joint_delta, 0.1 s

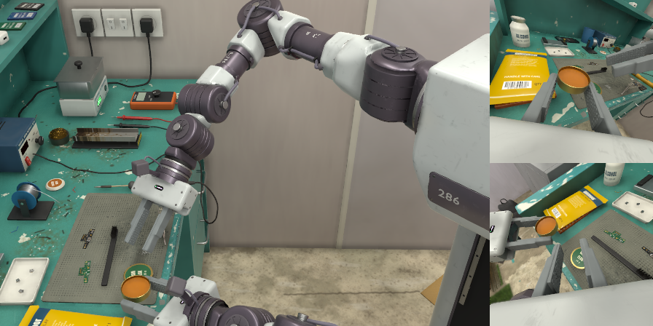R joints 93 104 -117 120 -14 -5 -103, 463 -459 83, 78 23 -58, 29 -96 0, 30. L joints 51 -12 -82 62 -5 -5 -131, 514 -395 57, 28 -94 -20, -96 -29 0, 48. Torso joints 615. Camera 791 173 780, -55 -58 -60, -72 69 -1

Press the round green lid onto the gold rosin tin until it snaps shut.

R480497460467560534470540 L501500501499500501500491
